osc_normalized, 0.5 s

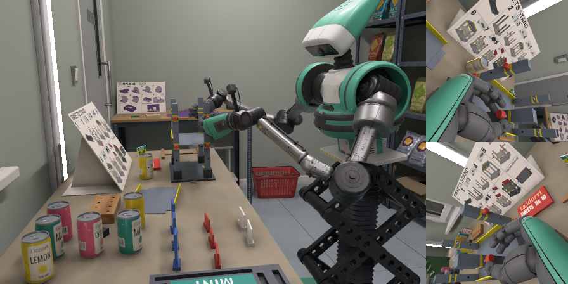R 534 -306 1046, 7 100 0, 91 -6 -42, 20, tips 15 30 125, 24 66 126, 7 64 125, -10 41 61, -22 41 55. L 529 -26 1047, 6 -100 2, -90 -5 43, 16, tips 15 -30 124, 25 -63 126, 7 -61 125, -10 -42 57, -22 -41 52. Base. Camera 674 1256 1229, -12 -97 -20, -99 13 -2

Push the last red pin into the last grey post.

[0.075, 0.021, -0.033, 0.000, 0.000, 0.000, 0.58, 0.000, 0.000, 0.000, 0.000, 0.000, 0.000, 0.000, 0.000, 0.000, 0.001, -0.015, 0.026, 0.000, -0.003, 0.017, 0.087, 0.024, -0.045, 0.000, 0.000, 0.000, 0.59, 0.000, -0.007, 0.000, -0.006, 0.008, -0.003, 0.000, 0.000, 0.000, 0.001, 0.013, 0.030, 0.005, 0.010, 0.023, 0.000, 0.000, 0.000]
